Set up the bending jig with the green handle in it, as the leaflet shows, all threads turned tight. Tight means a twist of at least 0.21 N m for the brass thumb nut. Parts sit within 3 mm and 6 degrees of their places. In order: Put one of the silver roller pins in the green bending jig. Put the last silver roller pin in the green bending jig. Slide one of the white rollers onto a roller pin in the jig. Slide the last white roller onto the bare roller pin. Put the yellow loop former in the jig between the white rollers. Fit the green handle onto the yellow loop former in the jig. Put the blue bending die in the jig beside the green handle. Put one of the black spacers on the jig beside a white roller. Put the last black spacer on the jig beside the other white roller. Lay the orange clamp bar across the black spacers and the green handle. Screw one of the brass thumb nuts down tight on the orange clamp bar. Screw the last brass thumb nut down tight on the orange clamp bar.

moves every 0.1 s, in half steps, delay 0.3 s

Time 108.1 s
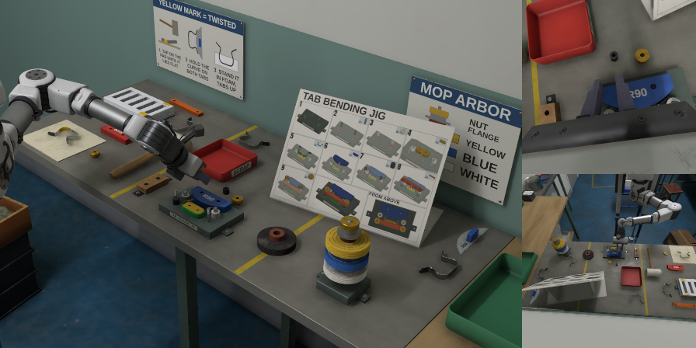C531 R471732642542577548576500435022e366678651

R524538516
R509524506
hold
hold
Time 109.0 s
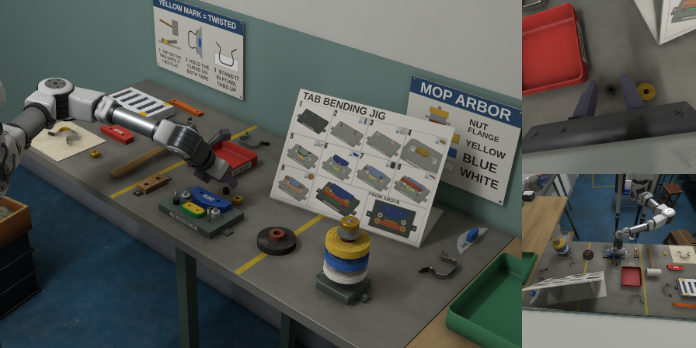C531 R483740650542577548576500435038e373683650

R497526501
R502516501
R500508500
R500502500
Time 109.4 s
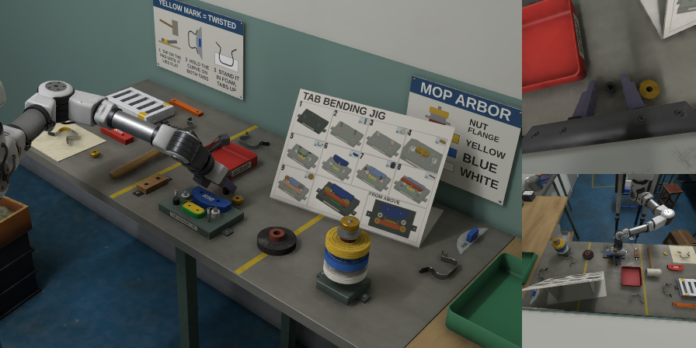C531 R482745650542577548576500435038e373686651

R500500500502498501462
R500500500
R500500500500500500500
hold
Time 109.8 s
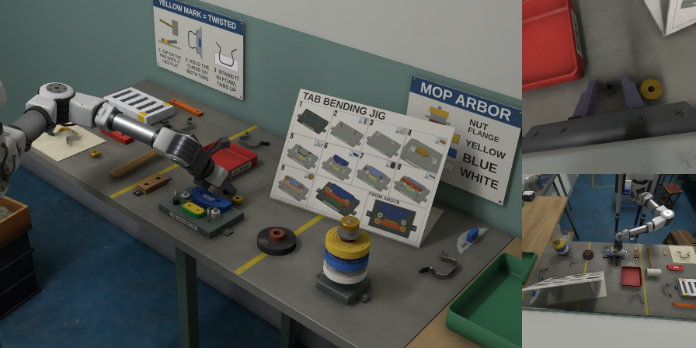C531 R482746650542576549576500435038e373686650

hold
hold
hold
hold
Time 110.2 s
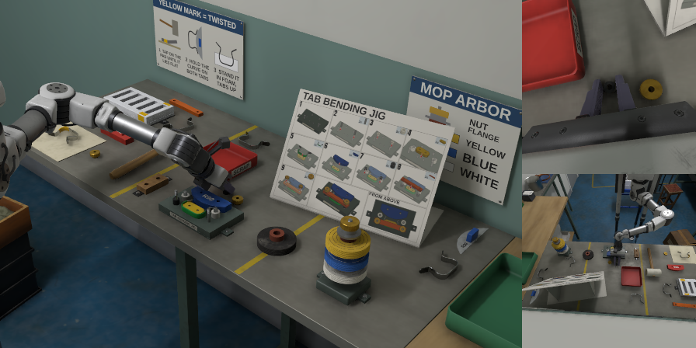C531 R482746650542576549576500435017e373686650

R499472497
R499442493
R497418475
R493416454
R488432428e514452493
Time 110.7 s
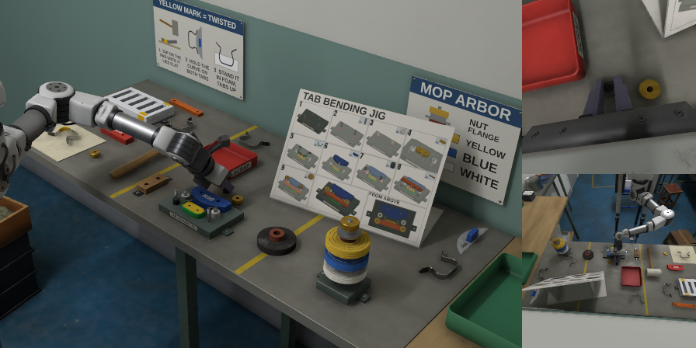C531 R482741650542576549576500435017e373684650

R484452412
R480476399
R480492395
R481502397
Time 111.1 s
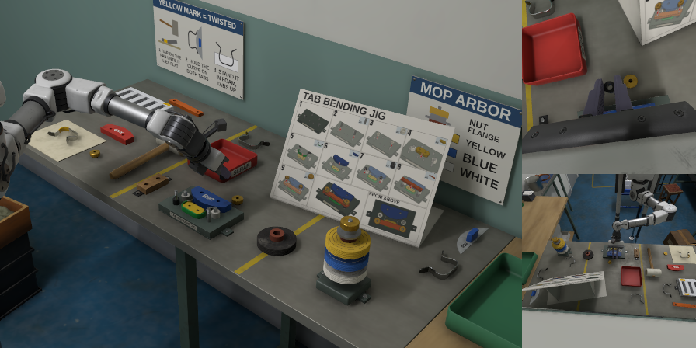C531 R480727637542576549576500435017e375675649

R483504403
R485510420
R489514442499500502500
R494512467
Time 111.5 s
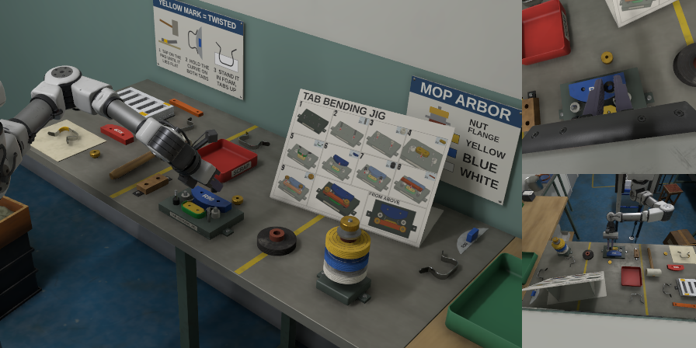C531 R476726617542576549576500435017e383674647

R497506486
hold
hold
hold
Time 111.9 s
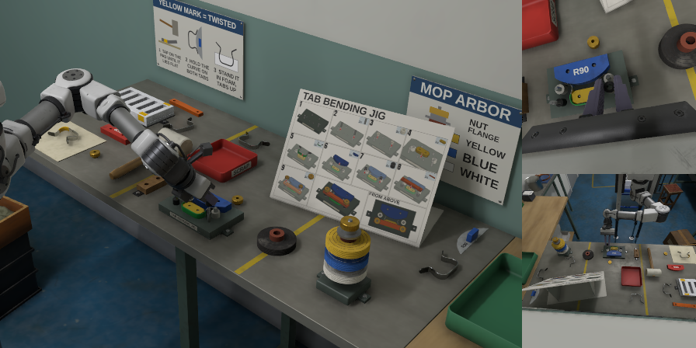C531 R474728608542577549576500435017e389674645

R501502498
R501506498
R501508498
R501510498
R500512500
R500512500
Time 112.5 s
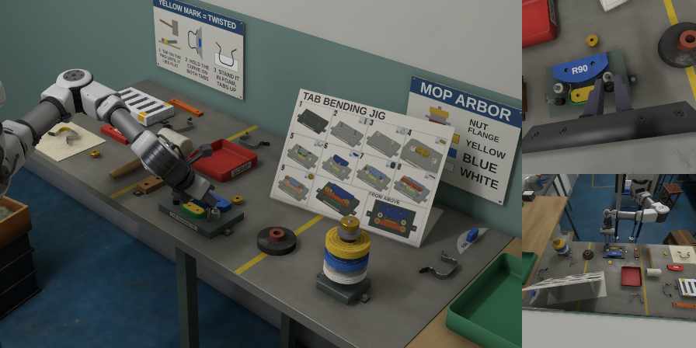C531 R474729608542577549576500435017e389675645

R500512500
R498512499
R498512499
R500512500
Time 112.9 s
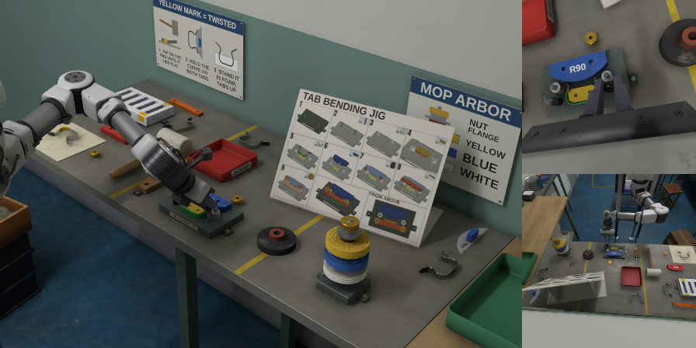C531 R474731608542577549576500435017e389676645

R500512500
R500512500
R500512500
R500512500
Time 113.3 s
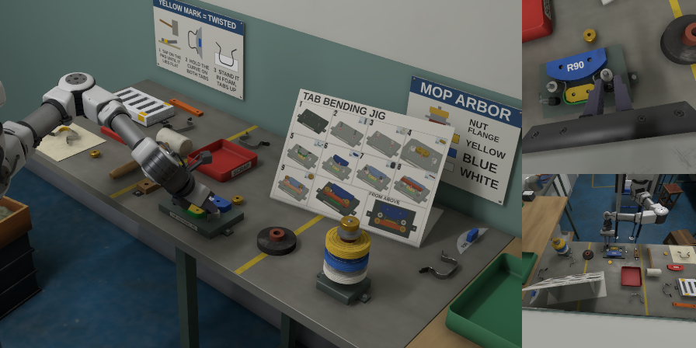C531 R474733608542577549576500435017e389677645

R500512500
R500512500
R500512500
R500512500
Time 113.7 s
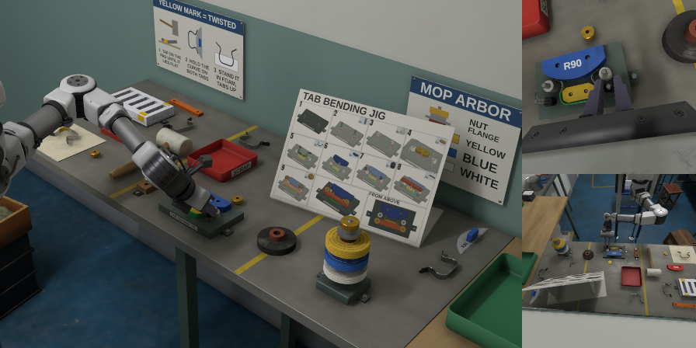C531 R474736608542577549576500435017e390679645

R500512500
R500512500
R500512500
R500512500
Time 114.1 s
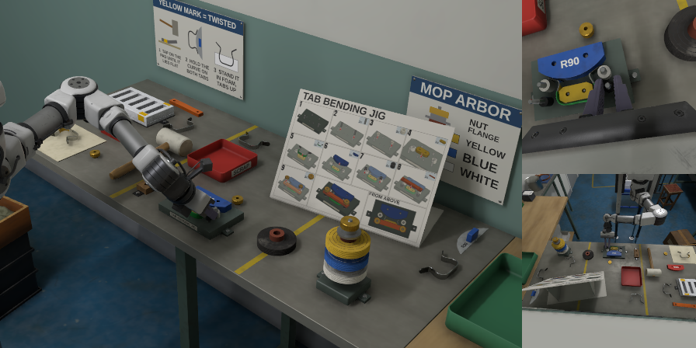C531 R474739608542577549576500435017e390680645

R500508500
hold
hold
R500502500500500500500
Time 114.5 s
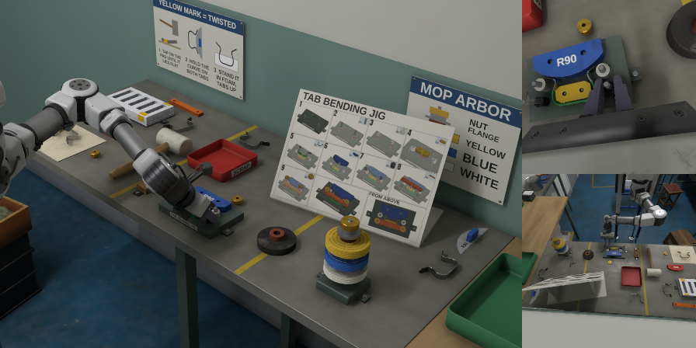C531 R474741608542576549576500435017e390681645

hold
hold
hold
R500500500
hold
hold
hold
R500500500500500500510
R500500500500500500505
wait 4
R500496500
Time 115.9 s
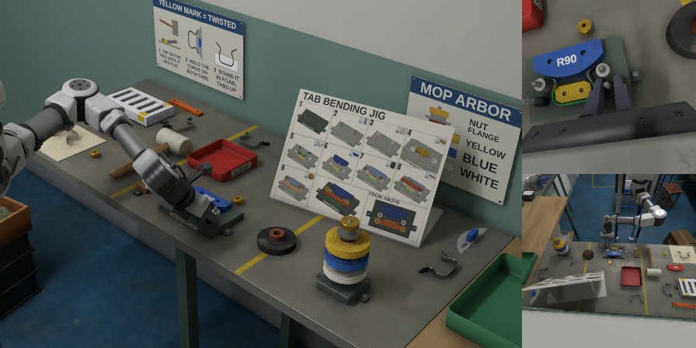C531 R474741608542576549576500435022e390681645

R500480500499500502500
R500458500
R500438500
R500430500
R500436500
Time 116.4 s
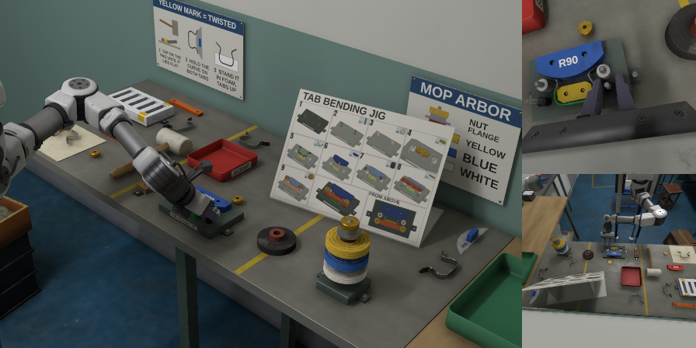C531 R474737608542577549576500435022e390679645

R500452500
R500474500
hold
hold
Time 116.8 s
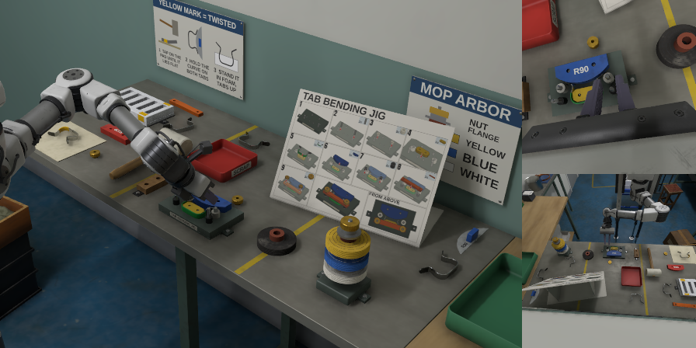C531 R474724608542577549576500435022e389673645

hold
B503502503
B512506510
B525512520
R500502504 B538518530
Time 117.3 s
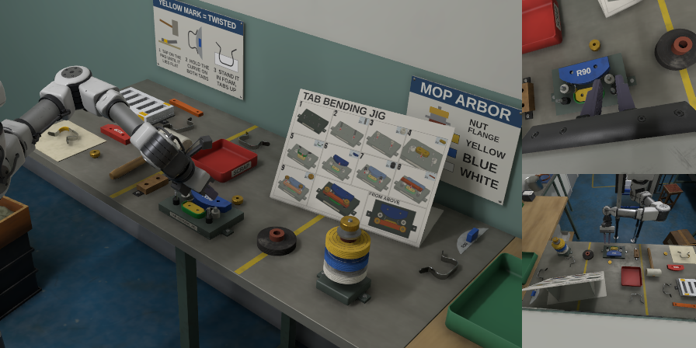C531 R474723608541577549576500435022e388672645

B548524538
B555528544
B559531548
B560532549
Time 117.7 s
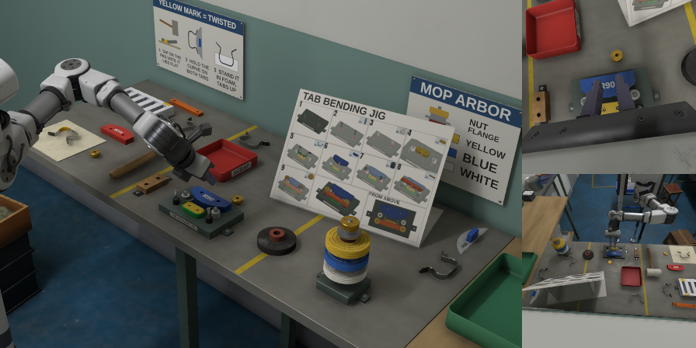C531 R471723634538577552581501441022e382672664

B558531548
B553527544
B546523538
B536518529
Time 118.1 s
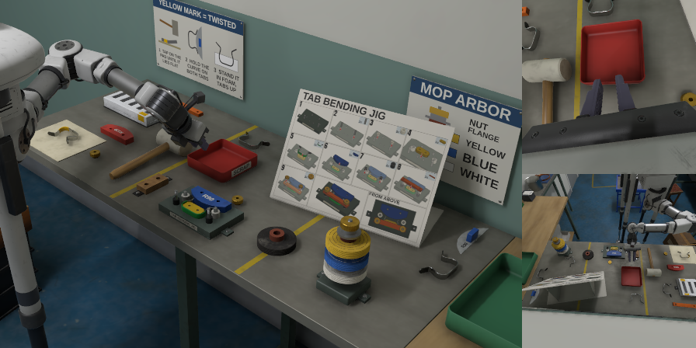C531 R460723680530577556588500452022e368672698

B524512519
B511505509
hold
hold
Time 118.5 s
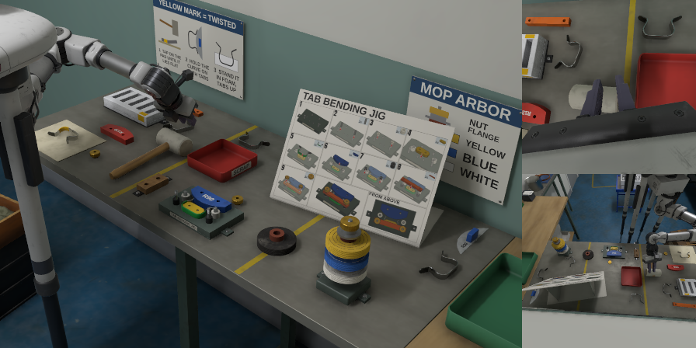C531 R449723709526577558592500460022e356672719

hold
hold
hold
hold
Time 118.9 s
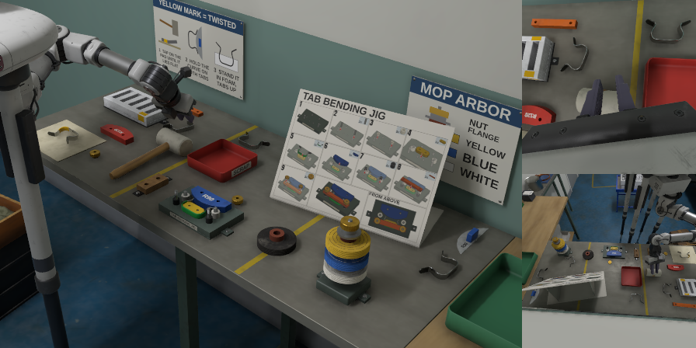C531 R449723709525577559592500460022e356672719

R498502521500490500520
R495506543503480499500
R493510571503468499500
R491510587503460499500
R487512601503452499500
